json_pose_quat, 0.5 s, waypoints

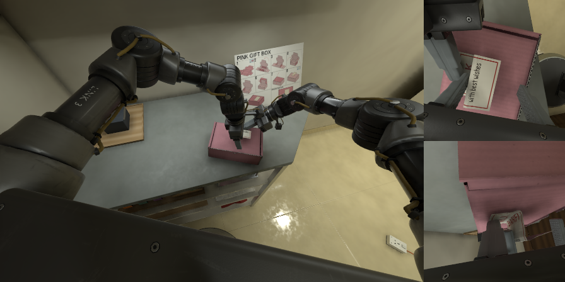R 614 -33 96, -20 75 -64, -96 -27 -2, 0. L 545 -25 107, 8 -25 -96, -100 -1 -8, 80. Base. Head 11 54. Camera 121 14 653, 57 12 -81, 20 -98 0
{"right": {"position": [0.614, -0.033, 0.096], "rotation": [0.264, -0.723, 0.543, 0.334], "gripper": 0.000}, "left": {"position": [0.545, -0.025, 0.107], "rotation": [0.061, 0.700, -0.702, 0.121], "gripper": 0.080}, "base": [0.000, 0.000, 0.000], "head": [0.200, 0.948]}

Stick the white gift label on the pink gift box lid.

{"right": {"position": [0.613, -0.033, 0.092], "rotation": [0.261, -0.724, 0.545, 0.332]}, "left": {"position": [0.535, -0.025, 0.105], "rotation": [0.080, 0.701, -0.701, 0.103]}, "head": [0.198, 0.948]}
